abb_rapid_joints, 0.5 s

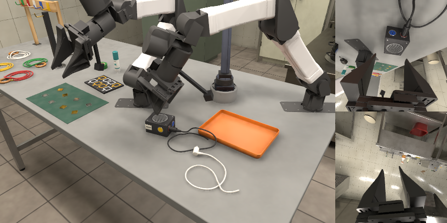R joints -34 -53 139 24 91 -26, 267 -468 219, 77 -54 -34, 39 82 -42, 40. L joints 69 42 56 56 71 -38, 222 -196 87, -16 -49 -85, 94 -35 3, 75. Camera 898 -97 488, -84 -11 -52, -11 99 -4
T_ROB_R: MoveAbsJ [-34.5,-52.8,139.2,23.8,90.6,-26.2], vmax, fine, tool0;
T_ROB_R: g_MoveTo 39.6;
T_ROB_L: MoveAbsJ [68.6,42.3,56.3,56.3,70.6,-38.2], vmax, fine, tool0;
T_ROB_L: g_MoveTo 74.8;

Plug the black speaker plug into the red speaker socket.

T_ROB_L: MoveAbsJ [67.2,36.7,56.5,62.2,70.0,-39.8], vmax, fine, tool0;
